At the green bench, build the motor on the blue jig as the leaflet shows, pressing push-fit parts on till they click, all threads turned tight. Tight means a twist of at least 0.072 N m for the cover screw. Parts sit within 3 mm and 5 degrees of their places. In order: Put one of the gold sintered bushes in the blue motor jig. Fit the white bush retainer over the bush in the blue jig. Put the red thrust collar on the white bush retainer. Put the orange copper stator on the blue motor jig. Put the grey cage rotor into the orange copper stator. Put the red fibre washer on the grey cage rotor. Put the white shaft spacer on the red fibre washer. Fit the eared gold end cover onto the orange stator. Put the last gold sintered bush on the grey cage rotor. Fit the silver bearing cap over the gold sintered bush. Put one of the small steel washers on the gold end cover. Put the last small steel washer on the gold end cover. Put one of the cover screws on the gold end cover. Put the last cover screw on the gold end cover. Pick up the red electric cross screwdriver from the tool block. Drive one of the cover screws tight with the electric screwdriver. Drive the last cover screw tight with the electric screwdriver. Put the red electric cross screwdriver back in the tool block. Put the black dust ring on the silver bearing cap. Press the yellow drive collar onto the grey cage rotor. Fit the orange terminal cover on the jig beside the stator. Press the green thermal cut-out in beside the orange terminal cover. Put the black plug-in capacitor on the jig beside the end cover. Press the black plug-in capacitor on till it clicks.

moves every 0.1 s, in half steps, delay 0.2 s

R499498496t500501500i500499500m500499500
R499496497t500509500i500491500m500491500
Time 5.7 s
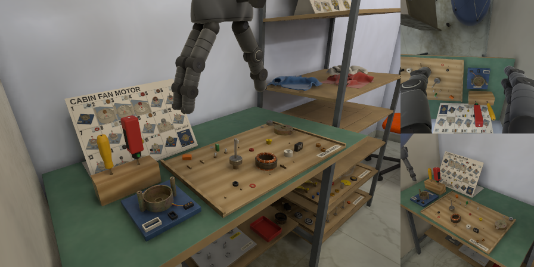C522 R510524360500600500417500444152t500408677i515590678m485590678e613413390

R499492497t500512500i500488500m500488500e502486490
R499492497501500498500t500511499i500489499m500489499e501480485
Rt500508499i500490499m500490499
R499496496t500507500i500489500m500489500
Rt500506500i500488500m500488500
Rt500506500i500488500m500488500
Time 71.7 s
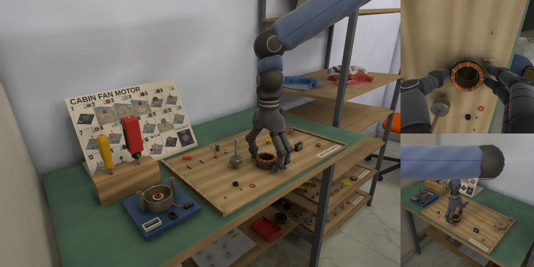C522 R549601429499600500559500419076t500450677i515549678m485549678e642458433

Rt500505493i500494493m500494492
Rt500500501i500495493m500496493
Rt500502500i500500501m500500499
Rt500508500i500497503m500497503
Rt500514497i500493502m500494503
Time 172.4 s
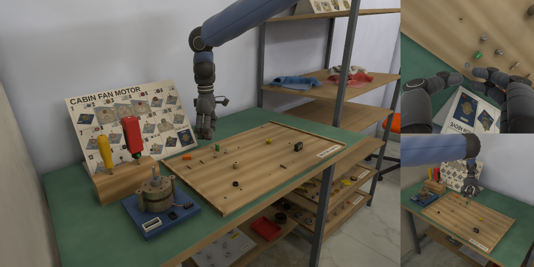C522 R503596472500600499464499407015t500481658i515518660m485518660e592461432

hold
hold
hold
R499496496
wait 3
R499508496
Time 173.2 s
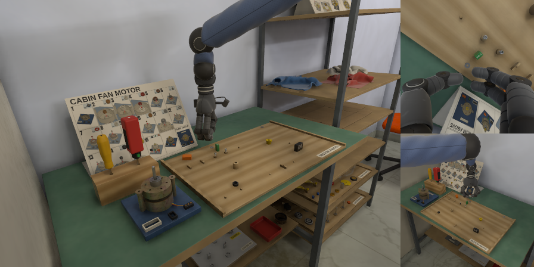C522 R503596472500600500464500407015t500481658i515518660m485518660e593461432

R501518496
R502528494
R501530496
R499530496
R499524497
R499518496
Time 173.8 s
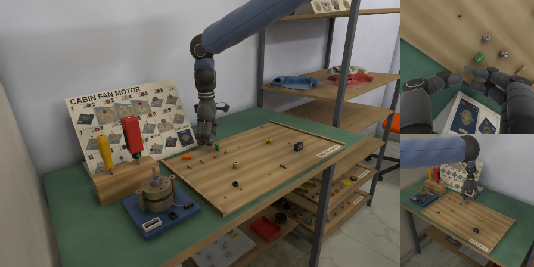C522 R503603472500600500464500407015t500481658i515518660m485518660e591466431

R501512496
hold
hold
hold
R501500498
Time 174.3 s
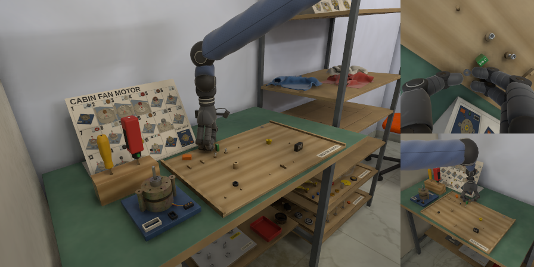C522 R503607471500600500464500407014t500481658i515518660m485518660e590468430

R503500499t500505500i500496500m500496500
Ri500495500m500495500
R503498497t500505500
R501498496t500504500i500495500m500495500
Rt500498500i500501500m500495500
Rt500498500i500500499m500495500
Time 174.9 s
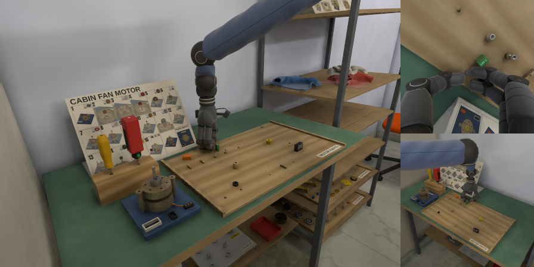C522 R504607472500600500464500407006t500485659i515515660m485513660e591468431

Rt500500499i500499499m500501500
R501496498t500502499i500498499m500500499
Rt500504499i500497499
Rt500503499
hold
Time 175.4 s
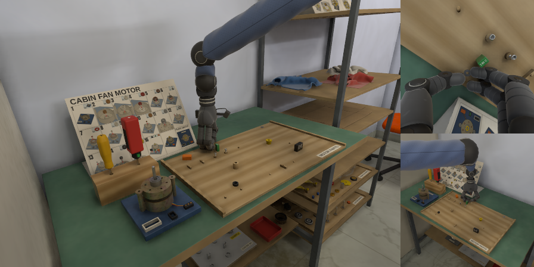C522 R504607472500600500464500407005t500485658i515515660m485510659e591468431

R499498496i500496499
hold
R499494497
R499484497
R499470497
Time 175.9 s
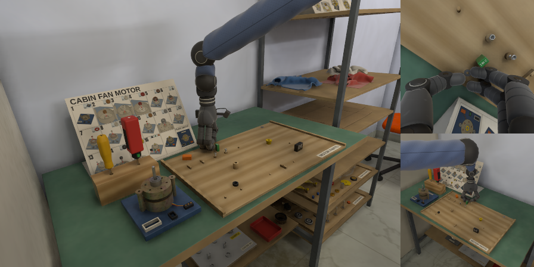C522 R504606472500600500464500407005t500485658i515515660m485510659e591468431

R499452496
R497438490500498500500
R488424474501492498500
R478420456501486498500
R466426434500482500500e489454500
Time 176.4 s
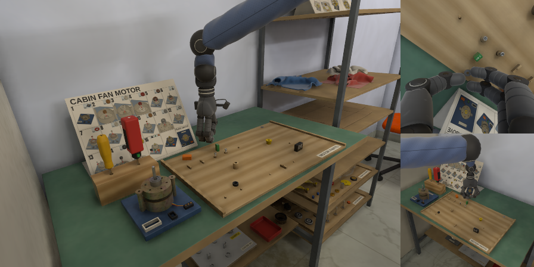C522 R503594469500600500466500406005t500485658i515515661m485509659e594460432

R459432421500480500500
R454442411498476499500
R452450406498474499500
R451456401499472497500
R451462401499472497500
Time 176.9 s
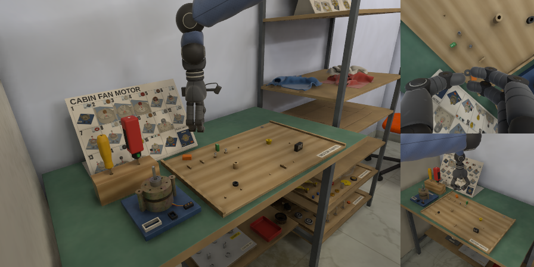C522 R492577449500600501486501401005t500485658i515515661m485509659e591449432

R451464401498472499500e454476487
R449464400498470499500
R449464400498468499500
R449466400498470499500
R449468400500470500500
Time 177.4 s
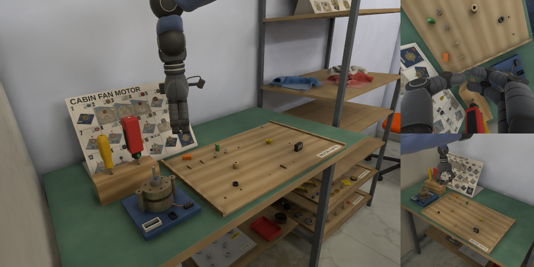C522 R478568423500600501513501401005t500485658i515515661m485509659e579442428

R451474401500470500500e441484476
R449478396498470499500e436484472
R448486398498472499500e431492468
R450500399498474499500i500495497m500499500
R451516401498476499500
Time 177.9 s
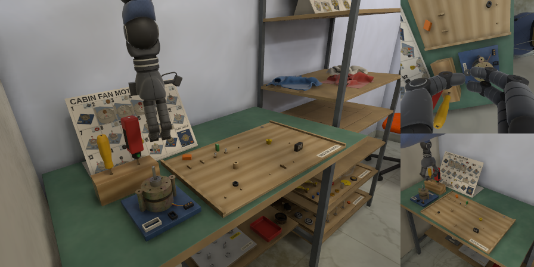C522 R465562397500600501540500408005t500485658i515515661m485509659e562437421

R458540417500478500500
R468560435499482502500
R480568456499486502500
R490562479500490500500e475542487
R497550490500494500500e484530492
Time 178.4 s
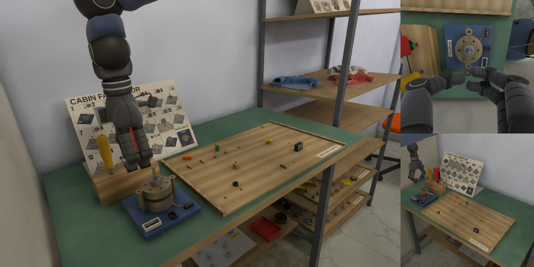C522 R454574377501600500556500417004t500485658i515515660m485509659e547445413

R498534493
R501518496
hold
hold
hold
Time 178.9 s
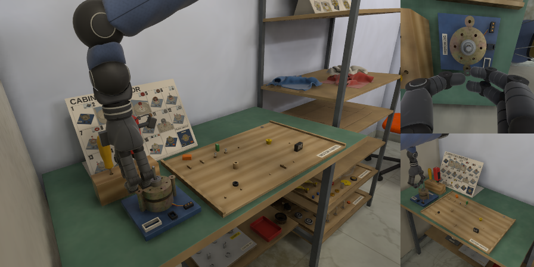C522 R454583376501600500559500419004t500485658i515515660m485509659e544450412

R499506497499498502500
R498514499
R500518500
R501516498
R499514497
R499510497
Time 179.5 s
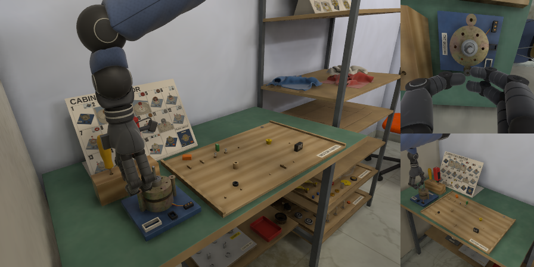C522 R454586377500600500559500419004t500485658i515515660m485509659e545452412

hold
hold
hold
R499498496502502501500
R499500496
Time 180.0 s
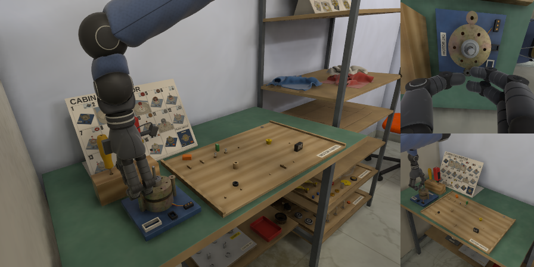C522 R454588377500600500559500419004t500485658i515515660m485509659e544453412

hold
R501500498
R501500498
hold
hold
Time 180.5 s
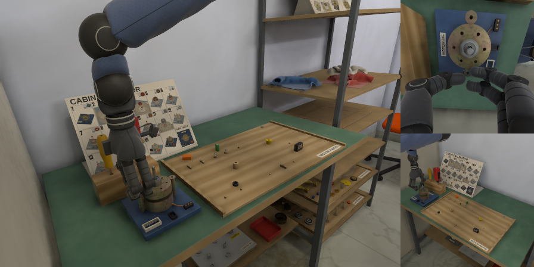C522 R454588377500600500559500419004t500485658i515514660m485509659e544454412

hold
hold
R499500497
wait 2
Rt500501500i500498499
Rt500501500i500500501
Rt500498500i500502500m500502500
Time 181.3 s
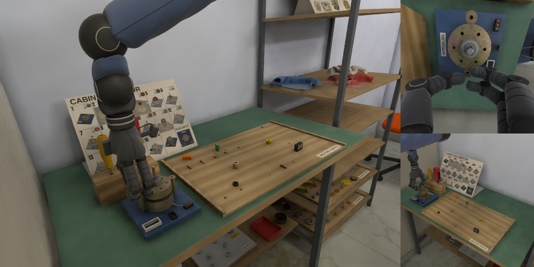C522 R454589377500600500559500419004t500485658i515514660m485509659e544454412

Rt500497500i500503500m500503500
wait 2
Ri500502501
Ri500502501
hold
Ri500503501
hold
R501490498
R501474498i500502502
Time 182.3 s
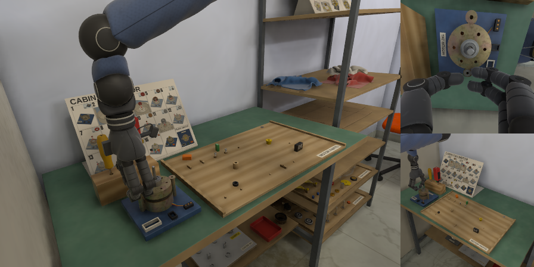C522 R454589377500600500559500419010t500482658i515517659m485511659e544454412

R504452501500498500500t500499500i500501500m500505500
R508436507500494500500i500499500m500506501
R518424520500492500500
R532420535501492498500m500503501e539436521
R546424555501490498500
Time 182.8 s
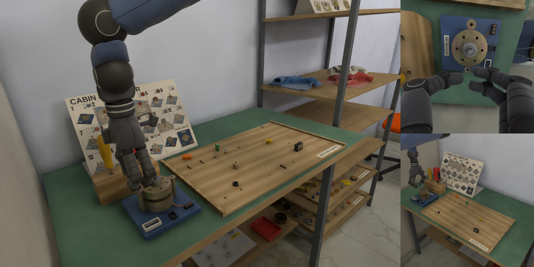C522 R455578378499600500561501421014t500481658i515519660m485516659e549445415

R557440570500488500500
R568460582498486499500
R573476586499484497500
R572488588501484498500e575478527
R571496586501484498500
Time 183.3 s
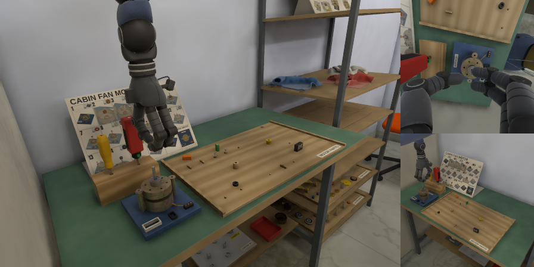C522 R470563396499600500569501428014t500481658i515518660m485518660e569433424

R572502588500484500500
R572508588500484500500
R573512586500482500500
R573516586501482498500e567498516
R571518586501482498500e557500512
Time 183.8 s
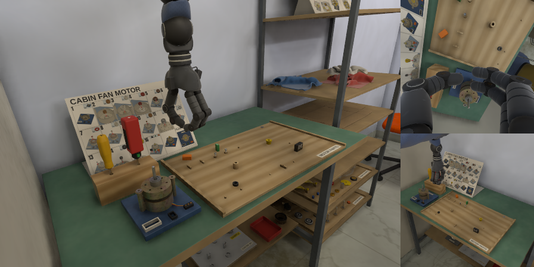C522 R490563421499600500580501439014t500481658i515518660m485518660e590431430

R569520585502482501500e558502511
R573524586502480501500
R572522588502480501500
R571520586500482500500
R571522586500482500500
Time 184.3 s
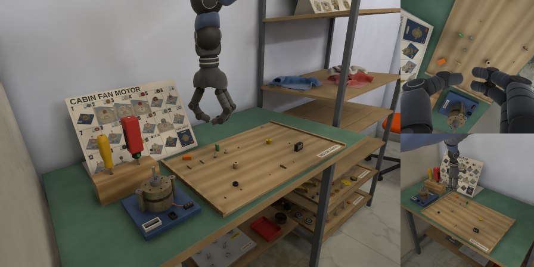C522 R510570445500600500589500455014t500481658i515518660m485518660e607431433

R571524586502482501500e550534508
R573524586503482499500e549540507
R573524584503482499500e535528504
R571522586502482501500e533534503
R569522585502484501500e533544503
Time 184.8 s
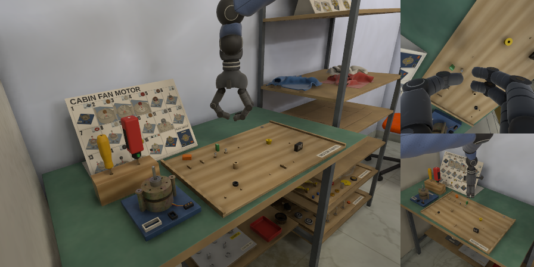C522 R529577469500600500596500471014t500481658i515518660m485518660e620437434

R571522586502486501500e529542502
R571520586502486501500e523548502
R573522586503486499500e516546504
R570524583503488499500e497532503
R567528580503488499500e487536502
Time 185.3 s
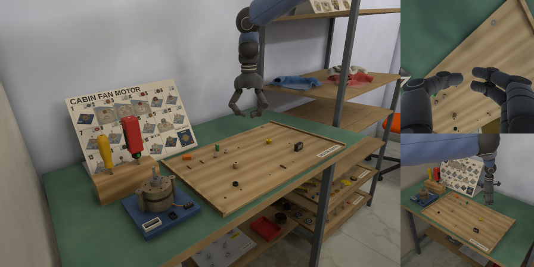C522 R549583493500600499599500485014t500481658i515518660m485518660e628446435

R555520571502490501500e489548502
R546530555502494501500e485556501
R534536536502496501500
R517530519503496499500
R507522505
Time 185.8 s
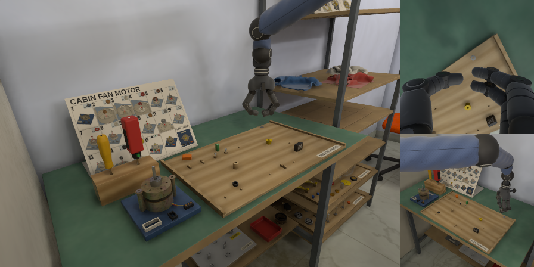C522 R565592512499600499600501494014t500481658i515518660m485518660e627456435

hold
R499498496
hold
hold
hold
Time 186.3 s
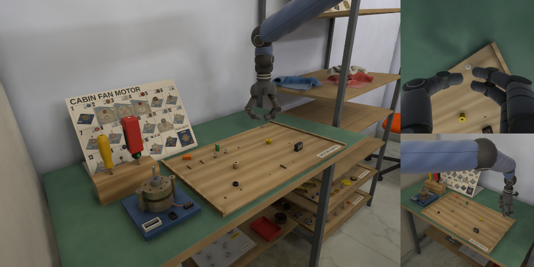C522 R566596514500600500600500496014t500481658i515518660m485518660e625458435

hold
hold
R499494496
hold
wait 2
R501506496
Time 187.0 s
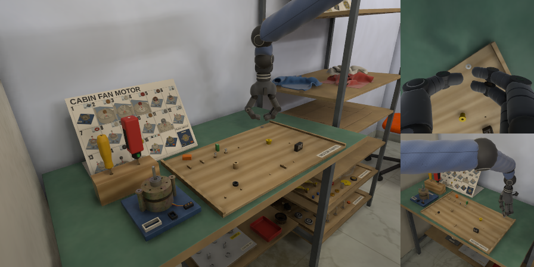C522 R566596514500600500600500495014t500481658i515518660m485518660e625458435

R504518495
R504528495
R501530496
R501528496
R501524496
R499518496
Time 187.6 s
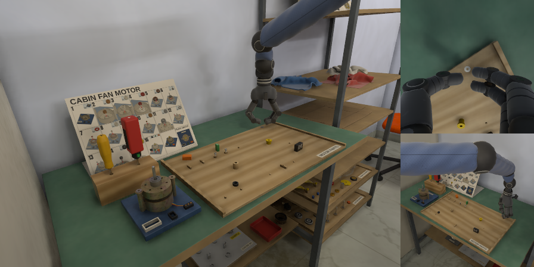C522 R567603514500600500600500496014t500481658i515518660m485518660e623463434

R498510495
R499504496
hold
Ri500501500
hold
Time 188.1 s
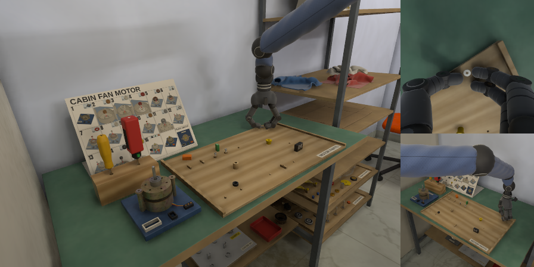C522 R567607514500600500600500495014t500481658i515518660m485518660e623465434

Rt500504500i500496500m500496500
hold
R499498496t500504500m500496500
Rt500503501i500496501m500496501
Rt500498500i500500501m500496500
Rt500498500m500495500
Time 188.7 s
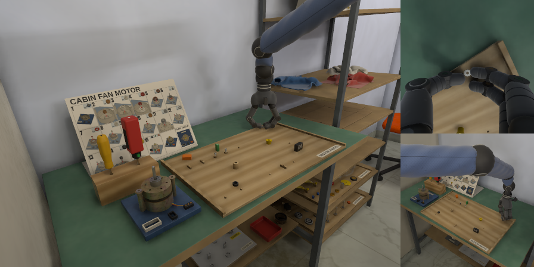C522 R567607514500600500600500495007t500485658i515515660m485513660e623465434

Rm500495500
R499498496t500502500i500499500m500500499
Rt500504499i500497499m500500499
hold
hold
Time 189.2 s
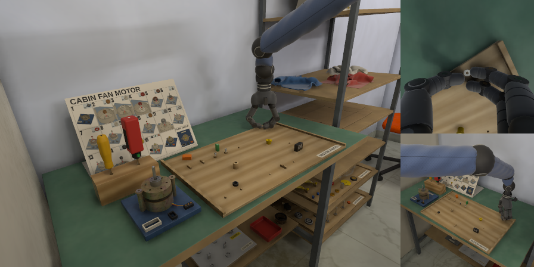C522 R567607514500600500600500495005t500484658i515514660m485509659e623465434

hold
R499482496
R495468490500502500500
R484458475
R470458455500504500500
R454464434500508500500
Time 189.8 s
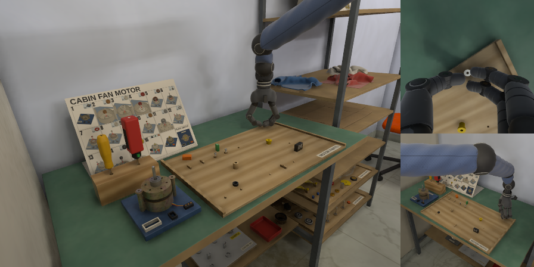C522 R566603513500600501600500495005t500485658i515515660m485509659e624463434

R440470419500510500500
R434476408498512499500
R429478402498514499500
R429478404498514499500
R428476401498516499500
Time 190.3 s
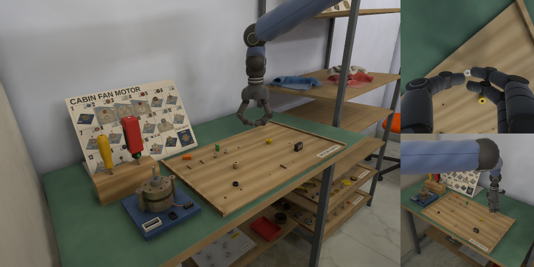C522 R550595491500600501599500485005t500485658i515515660m485509659e629456435

R429478402497516501500e471496502
R428478401497518501500e468498501
R429478404498518499500
R428478401500518500500
R428478401500518500500t500503499i500495498m500499500
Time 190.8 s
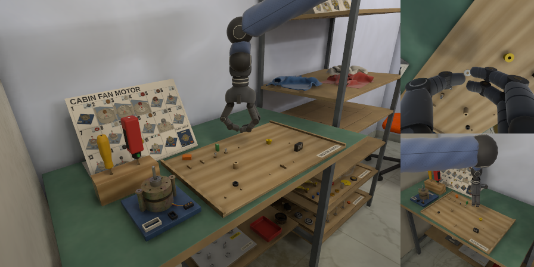C522 R530589465500600501595500469005t500485658i515515660m485509659e623455435

R428478401498518499500
R427480403498518499500
R428480401498518499500e437504496
R429478402498518499500
R429478402500518500500
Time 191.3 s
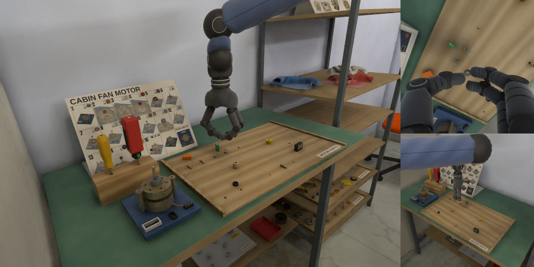C522 R510585439500600501588500453004t500485659i515514661m485508659e610456434

R428478401500516500500
R428478401500516500500
R428478401498516499500e413480483
R429480404498514499500e408464479
R430480406500512500500
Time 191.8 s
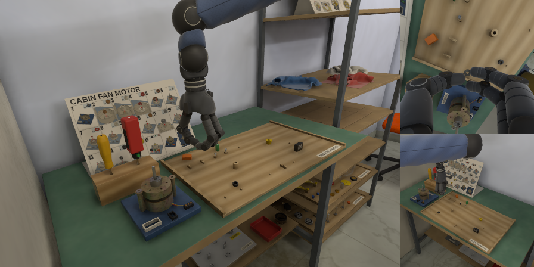C522 R491579414500600500580500440004t500485659i515514661m485508659e590455431

R437486411500510500500
R443496422500508500500
R456510439500506500500
R473522463499504502500
R489528483
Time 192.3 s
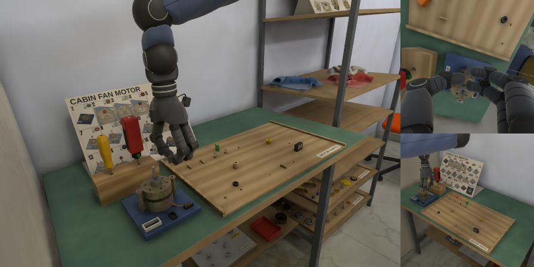C522 R475578392500600501574500433004t500485659i515514661m485508659e570455425

R496518492
R499504496500500500500
hold
R499498497
hold
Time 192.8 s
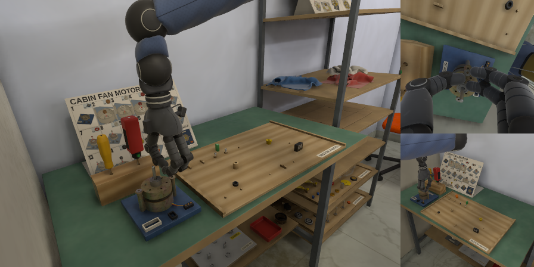C522 R474582391500600500574500432004t500485659i515514661m485508659e568458424

R499506497
R501514496
R501520496
R499520496
R499514496
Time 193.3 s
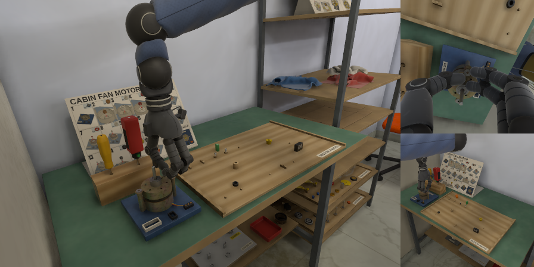C522 R474585391500600500574500432004t500485659i515514661m485508659e568460424

R501508498
R501504498
hold
hold
hold
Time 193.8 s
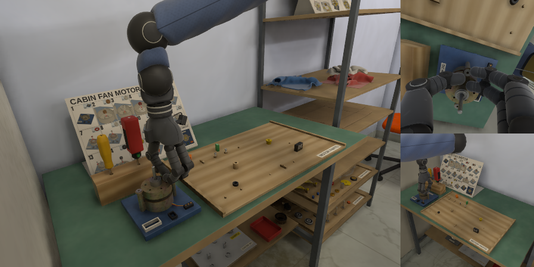C522 R474588390500600500574500432004t500485659i515514661m485508659e568462424

hold
hold
R501500498
hold
hold
R499498496
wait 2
Rt500502499i500496498
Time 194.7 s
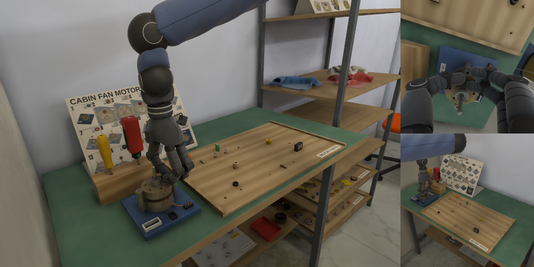C522 R474588390500600500574500432004t500485659i515514661m485508659e568462424

Rt500501500i500499500
Rt500499500i500501500m500501500
Rt500498500i500502500m500503500
Rt500496500i500504500m500504500
Rt500497500i500503500m500503500
hold
Rt500499500i500499500
